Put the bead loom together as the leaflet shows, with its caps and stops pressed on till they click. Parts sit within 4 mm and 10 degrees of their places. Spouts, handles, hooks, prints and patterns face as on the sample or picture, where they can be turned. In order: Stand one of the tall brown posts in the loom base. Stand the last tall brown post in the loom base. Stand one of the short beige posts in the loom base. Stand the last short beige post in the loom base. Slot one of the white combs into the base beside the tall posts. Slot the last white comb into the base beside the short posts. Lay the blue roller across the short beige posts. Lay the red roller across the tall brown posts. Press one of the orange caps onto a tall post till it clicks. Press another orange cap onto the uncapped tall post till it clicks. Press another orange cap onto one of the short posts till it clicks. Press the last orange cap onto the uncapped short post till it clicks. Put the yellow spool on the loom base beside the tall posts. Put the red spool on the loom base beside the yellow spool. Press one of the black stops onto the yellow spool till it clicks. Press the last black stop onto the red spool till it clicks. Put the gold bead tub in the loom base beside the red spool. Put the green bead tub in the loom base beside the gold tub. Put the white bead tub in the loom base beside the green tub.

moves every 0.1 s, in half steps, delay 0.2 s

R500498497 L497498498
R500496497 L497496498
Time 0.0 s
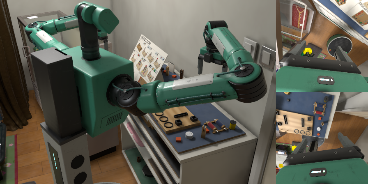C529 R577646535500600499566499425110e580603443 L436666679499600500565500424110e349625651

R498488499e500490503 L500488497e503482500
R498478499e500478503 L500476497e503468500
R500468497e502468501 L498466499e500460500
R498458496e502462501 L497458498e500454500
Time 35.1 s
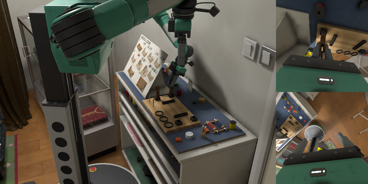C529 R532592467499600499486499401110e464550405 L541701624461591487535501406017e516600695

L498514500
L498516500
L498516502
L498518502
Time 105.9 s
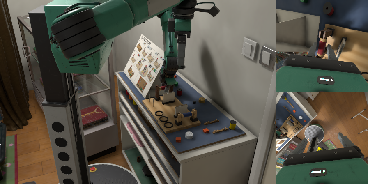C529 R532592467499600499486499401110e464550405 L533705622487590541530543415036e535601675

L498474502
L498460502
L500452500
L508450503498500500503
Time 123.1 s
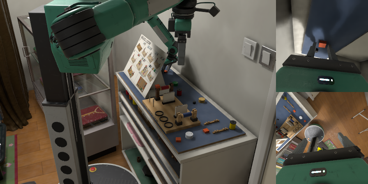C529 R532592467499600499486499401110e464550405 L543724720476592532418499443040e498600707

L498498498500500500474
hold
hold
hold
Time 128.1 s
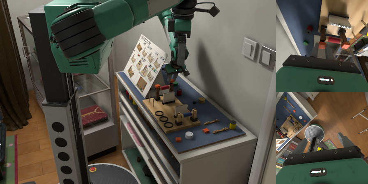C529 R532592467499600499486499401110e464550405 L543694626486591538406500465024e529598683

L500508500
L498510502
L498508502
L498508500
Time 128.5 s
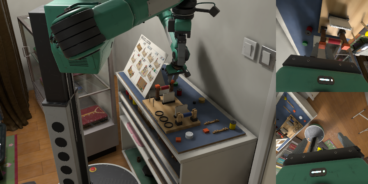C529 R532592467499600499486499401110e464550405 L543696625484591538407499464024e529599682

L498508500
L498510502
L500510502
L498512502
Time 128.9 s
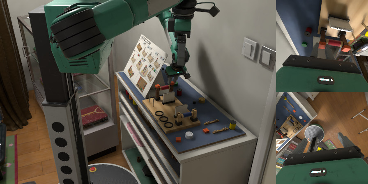C529 R532592467499600499486499401110e464550405 L543698625484591538407499464024e530600682

L498516502
L498520502
L498526504e505508492
L500500502500500500500e502498498
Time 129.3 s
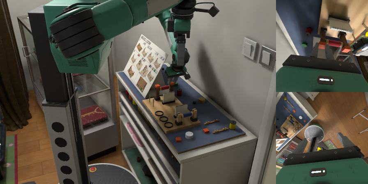C529 R532592467499600499486499401110e464550405 L543698625484591538407499464024e530601681

L498500504498500500500e496504504
hold
hold
hold
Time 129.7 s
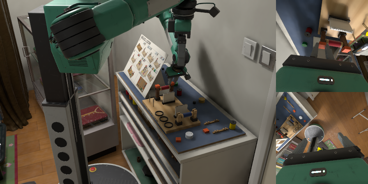C529 R532593467499600499486499401110e464550405 L544698625484591539407498464024e530601681

hold
L498502502500500500511
hold
L498500502498500500500
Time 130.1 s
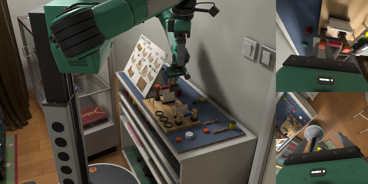C529 R532592467499600499486499401110e464550405 L543698625484591538407499464024e530601681

hold
hold
L498488500
L498472500500500500506
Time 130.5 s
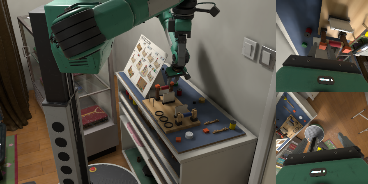C529 R532592467499600499486499401110e464550405 L543699625484591538407498464035e530601682

L500466496
L501470486
L507480467498500498500
L516488441494500497500
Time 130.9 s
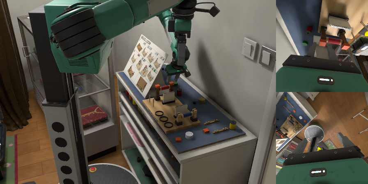C529 R532592467499600499486499401110e464550405 L544694625484591537407498464041e529599683

L524494420490500497500
L530500404488502495500e543512434
L534502401489502493500e541512432
L538502401487500493500e535514435
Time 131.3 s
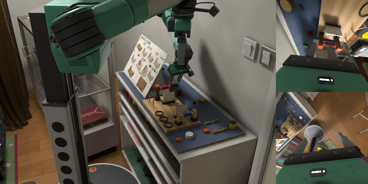C529 R532592467499600499486499401110e464550405 L546691615485593535407498464041e534600676

L540504401485500492500e530514437
L544506404485500492500
L546508406485502492500
L545512408486502495500
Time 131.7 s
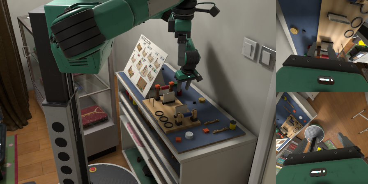C529 R532592467499600499486499401110e464550405 L556692590490596525406500465041e543602661

L545518408486502497500
L547524408486502497500e516524423
L545532412486500495500
L541540416487500493500
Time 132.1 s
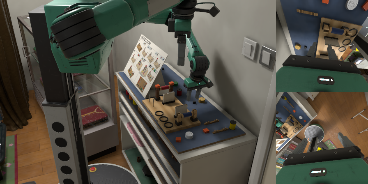C529 R532592467499600499486499401110e464550405 L566695569494599515406499466041e547608646

L536548423487500493500
L531558433487500493500
L523556454488498495500
L510548477492498495500
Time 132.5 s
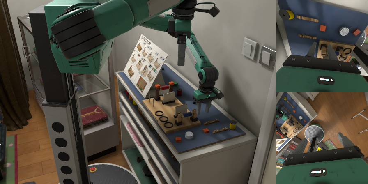C529 R532592467499600499486499401110e464550405 L576704549497600505406499466041e548615629

L505536494e494518479
L500528500
L500516502
L498508504
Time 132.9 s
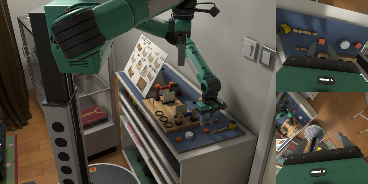C529 R532592467499600499486499401110e464550405 L579715542500600500406500465041e546622622

hold
hold
hold
hold
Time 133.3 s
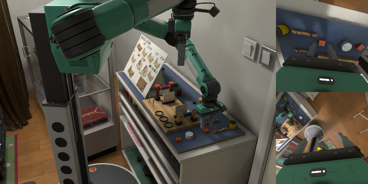C529 R532592467499600499486499401110e464550405 L579718542500600499406500465041e546623621

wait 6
L498512502
L498526502
L498532502500502500500
L500528502
L498516502500500500500
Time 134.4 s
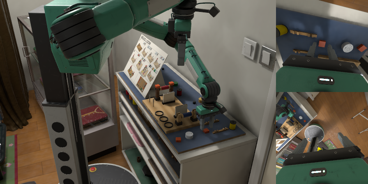C529 R532592467499600499486499401110e464550405 L579721542500600499406500465041e545625620

hold
hold
L500496502500500500473
hold
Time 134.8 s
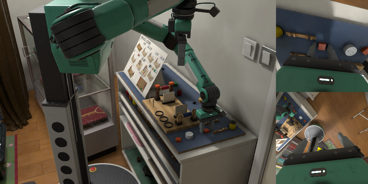C529 R532592467499600499486499401110e464550405 L579725542500600500406500466041e544627618

L498498502
hold
hold
hold
L496480504
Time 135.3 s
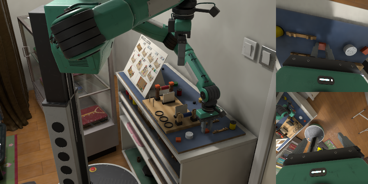C529 R532592467499600499486499401110e464550405 L579725542500600500406500466024e544627618

L492460503
L477442508500502500500e514466525
L457432512e514460538
L440430518500504500500e511464547
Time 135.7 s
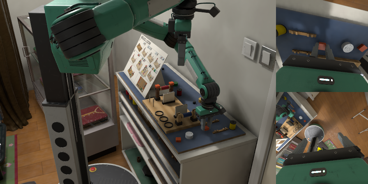C529 R532592467499600500486499401110e464550405 L578719542500600500406500466024e545625620

L427434523502506502500e507468549
L421440528502502502500e505468547
L417446528500498502500
L421454528500496500500
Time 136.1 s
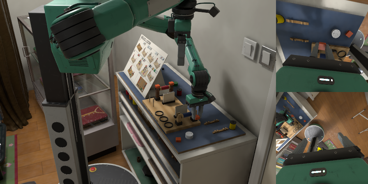C529 R532592467499600499486499401110e464550405 L564704546500600500405500469024e548617631

L431462527500496500500
L449478523500496502500
L468496517
L481512508
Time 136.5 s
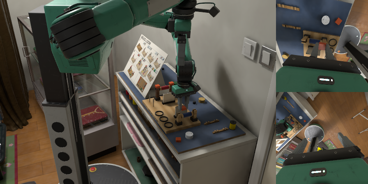C529 R532592467499600500486499401110e464550405 L549695552501600500406500466024e547612641

L494522503
L498524502
L498522502
L498512502
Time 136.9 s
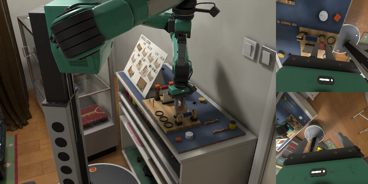C529 R532592467499600499486499401110e464550405 L546698554500600500406500466024e546614643

hold
L498500502
Le502494496
hold
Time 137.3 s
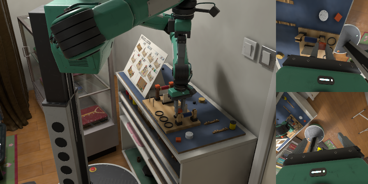C529 R532592467499600499486499401110e464550405 L546701554500600500406500466024e546615642

hold
hold
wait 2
L500500502500500498500
L500502502500500496500
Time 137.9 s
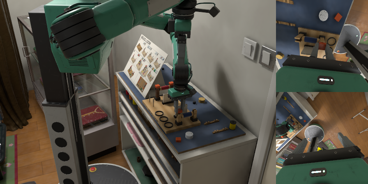C529 R532592467499600499486499401110e464550405 L545701554500600500406500466024e546615642

L498504500
L498508500
L498510502
L498508504
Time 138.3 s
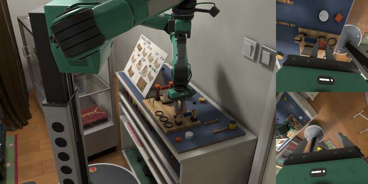C529 R532592467499600499486499401110e464550405 L546702553501600500406501466024e546615641

L498508502
L500510502
L498510502
L498510502
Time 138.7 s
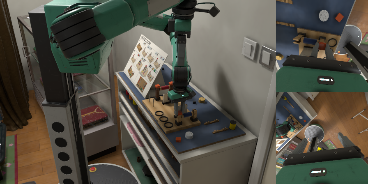C529 R532592467499600499486499401110e464550405 L546704553501600500406501466024e546616641

L498514502
L498518504
L498522504
L498526504
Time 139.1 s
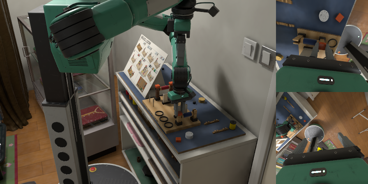C529 R532592467499600499486499401110e464550405 L546705553502600500406502466024e546617641

L500500502
hold
hold
hold
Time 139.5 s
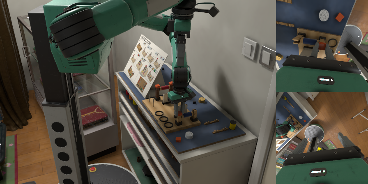C529 R532593467499600499486499401110e464550405 L546705553501600500406501466024e546617641

hold
hold
L500500502498500498510
L498500502
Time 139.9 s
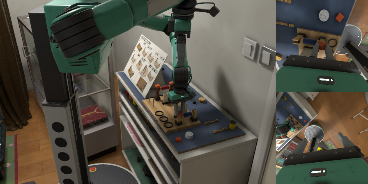C529 R532592467499600499486499401110e464550405 L546705553501600501406501466024e546617641

hold
L498486502
L498468502500500500506
L498460500500506500500
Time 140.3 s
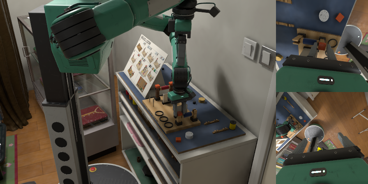C529 R532592467499600499486499401110e464550405 L546705553502600500406501466034e545617641

L498466496500516500500
L495480471498524500500
L490498439498528500500
L486516418500532500500e511510415
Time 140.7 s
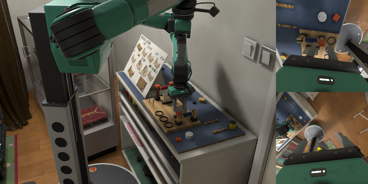C529 R532592467499600499486499401110e464550405 L546698553502600500404502471040e547614642

L484532414500532500500e505518406
L488548422500528500500e497528413
L490558437500522502500
L494552457498516500500
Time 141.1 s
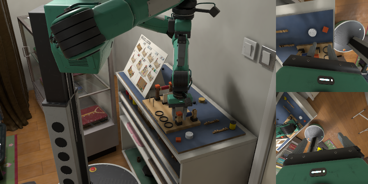C529 R532593467499600499486499401110e464550405 L543703534501600499400501497040e548616625

L496544480498508500500
L497534494
L498526500
L500516502
